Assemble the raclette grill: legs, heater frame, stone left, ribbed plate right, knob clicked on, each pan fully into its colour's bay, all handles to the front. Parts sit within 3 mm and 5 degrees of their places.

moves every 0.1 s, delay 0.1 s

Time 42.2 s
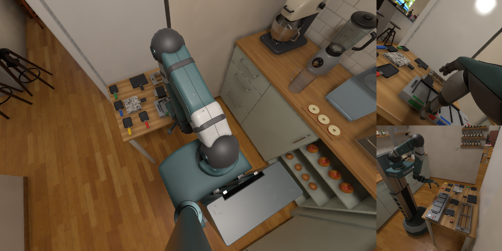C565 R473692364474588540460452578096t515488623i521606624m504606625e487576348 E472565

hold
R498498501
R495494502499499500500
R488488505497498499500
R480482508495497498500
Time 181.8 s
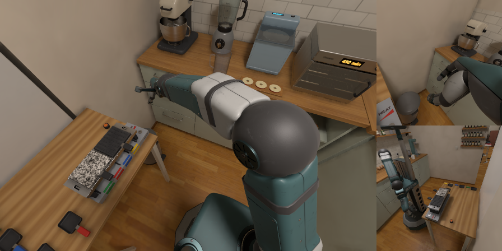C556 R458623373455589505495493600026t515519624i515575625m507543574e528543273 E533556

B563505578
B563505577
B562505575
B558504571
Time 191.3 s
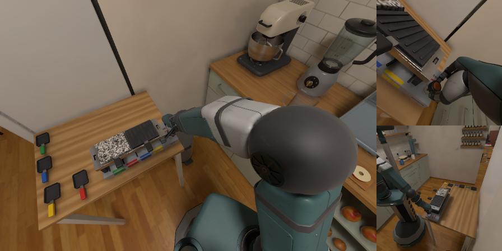C556 R480653344500600500448500585014t515526624i516564625m507545563e531539268 E533556

hold
R500504502
R500509503499501500500
R499511503
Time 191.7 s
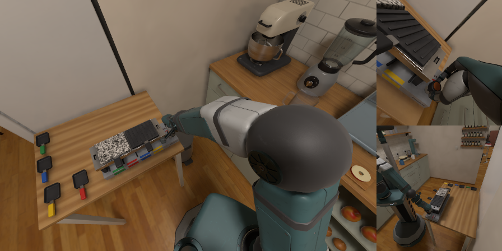C556 R480654345500600500448500585014t515526624i516564625m507545563e531540268 E533556

R499510502500501501500
R500509501
R500507500
R500506500
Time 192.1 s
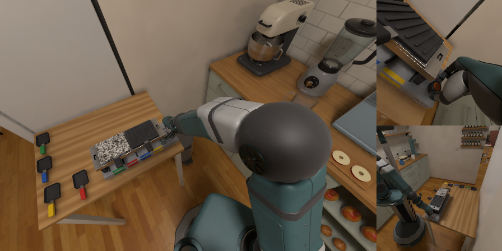C556 R479659346499600499449500586014t515526624i516564625m507545563e529542271 E533556

R500506500
hold
hold
hold
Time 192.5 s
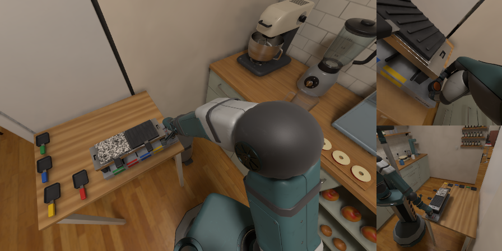C556 R479661346499600499449500586014t515526624i516564625m507545563e528543273 E533556

Rt501508498i501493498
Rt500499500i500499500
Rt500498500i500502500
Rt500496500i500504500
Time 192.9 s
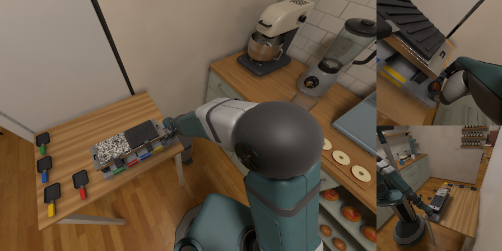C556 R479661346499600499449500586016t515524624i516565625m507545563e528543273 E533556

Rt500495500i500508500m500499503
Rm500500506
Rt500499500m500499507
Rt500501500m499500506
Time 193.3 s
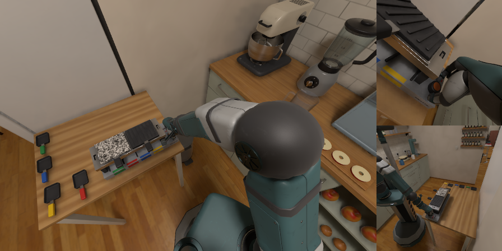C556 R479661346499600499449500586024t515519624i515572625m507544567e528543273 E533556

R501498499m499500505
R501493498
R501490498m500500502
R501489498
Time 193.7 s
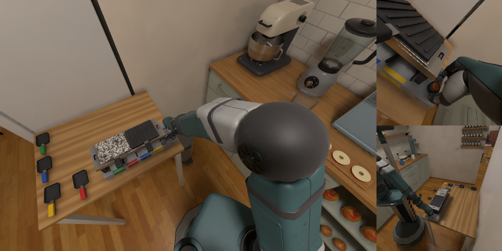C556 R479659345499600500449500586023t515520624i516573626m506544573e529542272 E533556

R501492499m500500501
R500496500
R500499500
Rt500505500i500495500
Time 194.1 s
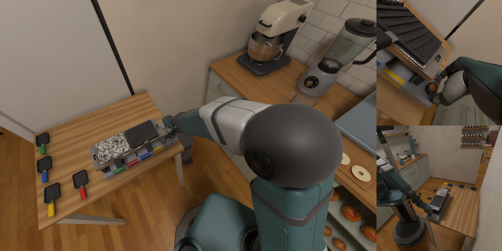C556 R480656345499600500449500586023t515520624i516573626m506543574e530540270 E533556

hold
Rt500505500i500495500
Rt500504500i500495500
Rt500504500i500495500
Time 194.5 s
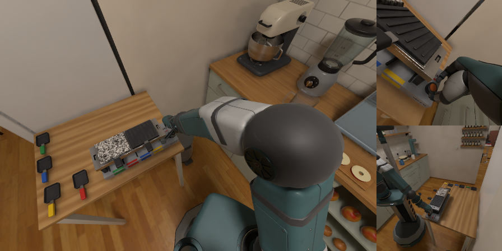C556 R480656345499600499449500586015t515526624i516568626m506543574e530540270 E533556

Rt500504500i500495500
Rt500504500i500494500
Rt500504500i500494500
Rt499504500i500494500
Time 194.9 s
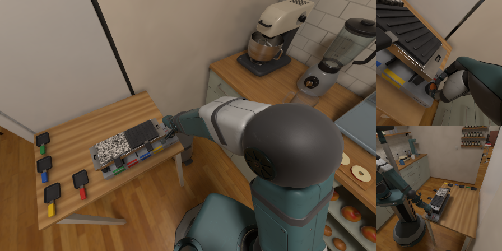C556 R480656345499600499449500586008t516530624i516562626m506544574e530540270 E533556

Rt499504500i500495500
Rt500504500
Rt500501500
Rt501504499i501495498m500500499
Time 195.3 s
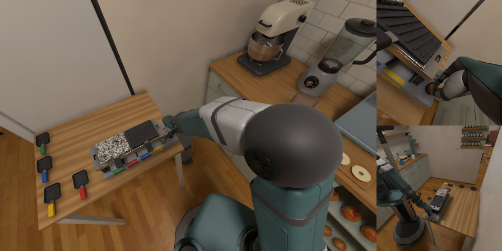C556 R480656345499600499449500586000t515535624i516556626m506544574e530540270 E533556

R501503499t500502500i500500499m500500501
R501507498t500502500i500501500m500500501
R501509498
R502512497i500504501
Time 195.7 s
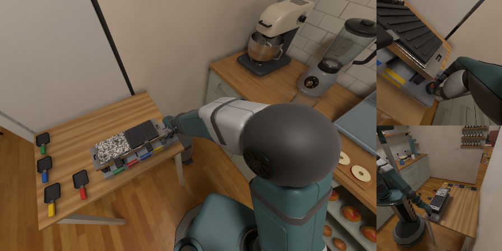C556 R479657345499600500449499586000t515537624i517554624m506544575e530541270 E533556

R503515497i499504501
R503518496i499505502
Rt500503499i499502501m500500499
R503517496t501508497i501497499m500500497
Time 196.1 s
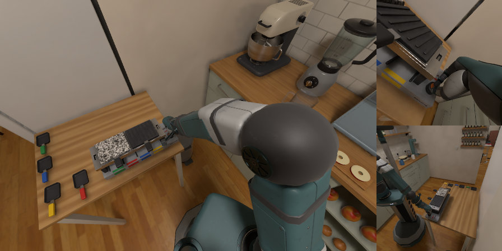C556 R479657345497600502449497586000t515537624i517553624m506544575e529541271 E533556

R502513498t501513496i501492497
R501507499t501508498i501496499m500500497
R501501500t500505499i500498500m500500497
R500497501
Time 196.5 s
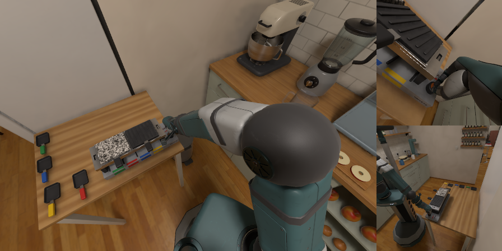C556 R479657345498600500449499586000t515540624i517553624m506544571e530541270 E533556

R499496502t500497500i499504501m500500499
R500497501t500487501i499513501m500500502
Rt500481501i499519501m500499504
Rt500483501i499516501
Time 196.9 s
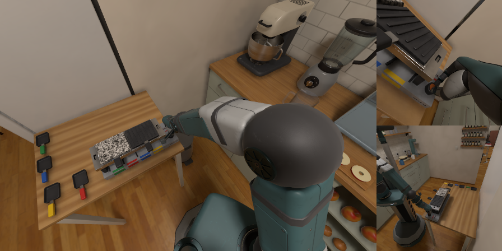C556 R480656345499600500449500586003t515534624i516560625m506544571e530541270 E533556

Rt500490500m500500502
hold
hold
hold
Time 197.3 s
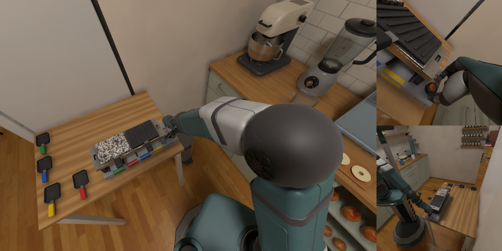C556 R480656345499600499449500586022t515521624i515573626m506543574e530540270 E533556

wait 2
R500504500
R500509500
R500511500
R500509500
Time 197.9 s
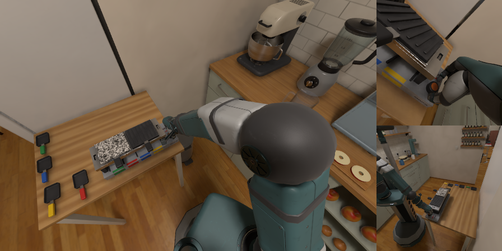C556 R480658345499600499449500586023t515520624i515573626m506543574e530541271 E533556

R500506500
R500502500
hold
Rt500506500i500494500
hold
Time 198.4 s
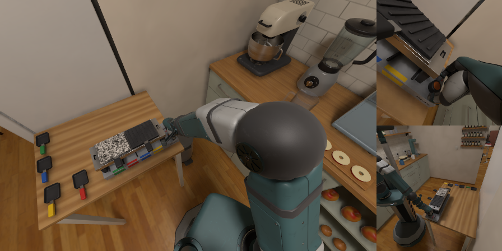C556 R480660345499600499449500586023t515520624i515573626m506543574e529542272 E533556

Rt500506500i500493500
Rt500505500i500498500
Rt500499500i500497499
Rt500505499i501491498m500500499
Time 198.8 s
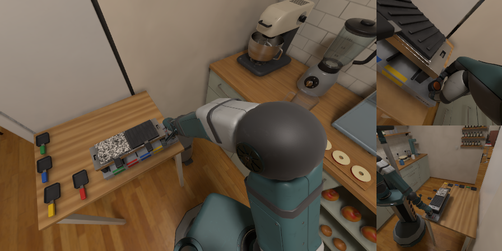C556 R479660345499600499449500586015t515526625i515568626m506543574e529542272 E533556

Rt501511497i502485496m500500497
Rt501516496i502482495
Rm500500497
Rt501515496i502483495m500500497
Rm500500497
Rm500500497
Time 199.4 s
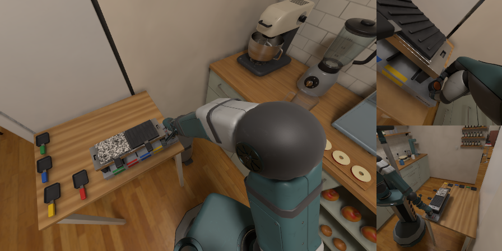C556 R480661345499600499449500586013t515527624i515566626m506544570e529542272 E533556

Rm500500497
hold
R501497500m500500497
R501496500500500500500
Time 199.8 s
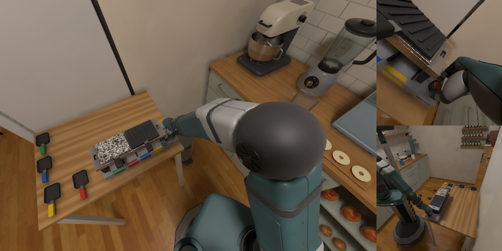C556 R479661345499600499449500586012t515528624i515566626m506544566e529542272 E533556

hold
Rm500501498
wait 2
Rt501508498i502491498
Rt500501500i500499500m500499501
Rt500498500i500502500
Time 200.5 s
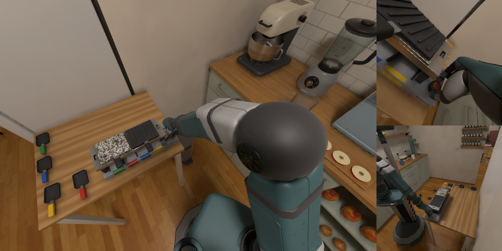C556 R480660345499600499449500586014t515527624i515567626m506545563e529542272 E533556

Rt500496500i500504500
Rt500493500i500507500m500500503
Rm500500506
Rt500497500i500503500m500500506
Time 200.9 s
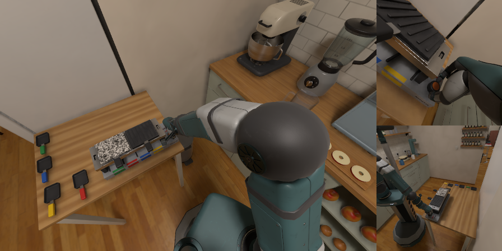C556 R480660345499600499449500586020t515523624i515571626m506544564e529542272 E533556

Ri500500499m500500506
Rm500500505
hold
hold
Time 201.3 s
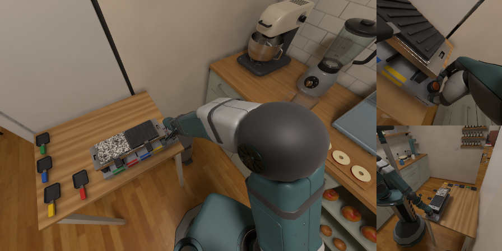C556 R480660345499600499449500586024t515520624i515574625m506543572e529542272 E533556

hold
R501494500
R501487500t500503500i500496500
R501478502500501500500t500505500
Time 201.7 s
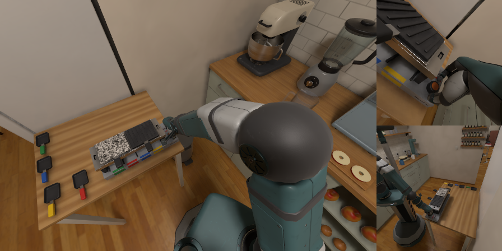C556 R480658345499600499449500586024t515520624i515574625m506544574e529542271 E533556

R500472505500502501500t500503500
R496469510500504503500t500505499i500496499
R490466516500507505500t500499500i500499500
R486461522499509507500t500499500
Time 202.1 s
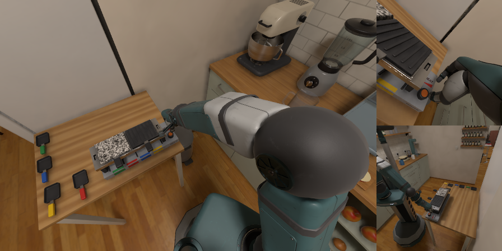C556 R478646348496600499453499588016t515525624i515569625m506544574e532538267 E533556

R485457525500510509500i500501501
R486459523500509508500
R488466519500507507500
R491477514500505505500
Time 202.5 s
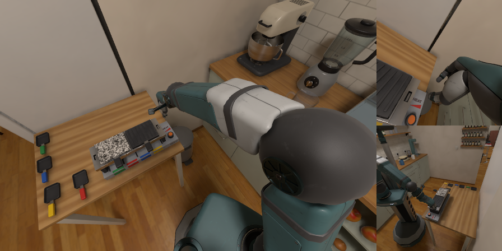C556 R472628358484599500466495594019t515523624i515570626m506544574e533538265 E533556

R495486508500503503500
R498493504
hold
hold
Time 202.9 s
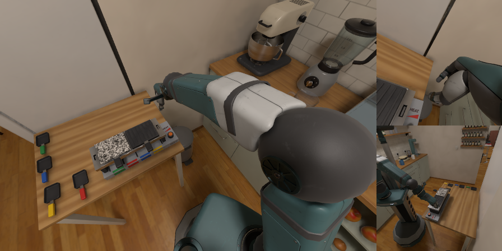C556 R470623361481598500469493595019t515523624i515570626m506544574e533538266 E533556

hold
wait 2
B495500494
B486500483
B476501470
